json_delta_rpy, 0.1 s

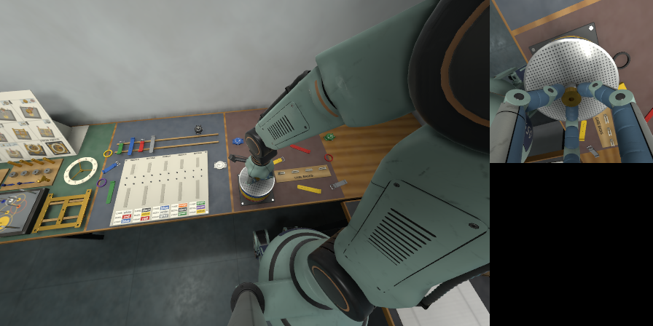R 267 131 932, 1 0 -100, 67 -74 0, 20, tips 0 -18 145, 17 8 146, -15 10 146. Base. Head -6 63. Camera 35 203 1510, 45 -5 -89, -11 -99 0

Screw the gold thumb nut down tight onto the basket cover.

{"arm": {"position": {"x": -0.3, "y": -0.6, "z": 0.0}, "rotation": {"roll": 0.0, "pitch": 0.1, "yaw": -12.1}, "grip": 0.04}}
